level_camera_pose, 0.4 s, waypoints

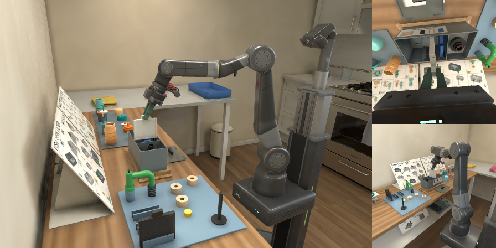R -165 353 1071, -42 89 -17, 39 1 -92, 11. Base. Camera 573, 1 34 94, 100 -3 0
R459588518458589483539501408011 B500500500

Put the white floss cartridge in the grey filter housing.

R458599517460590483539500408000
